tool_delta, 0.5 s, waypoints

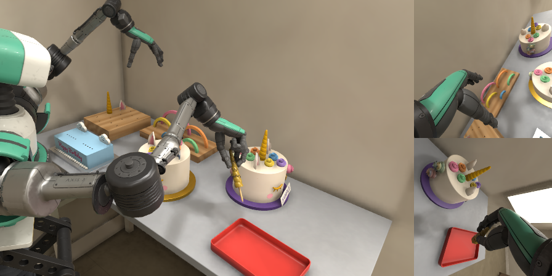R 103 474 776, 18 89 -42, 91 1 41, 8, tips 15 35 125, 24 56 125, 6 60 125, -10 42 59, -21 41 53. L -212 315 1187, 0 100 0, -92 0 -39, 96, tips 15 12 123, 21 -106 124, 4 -106 125, -13 -107 122, -28 -104 102. Base. Camera 1553, 3 46 89, 100 -6 0

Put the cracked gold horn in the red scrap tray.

R461501636501469504492t500505498i500498499m500496499r500500500l500500500 L500500500 B500500500
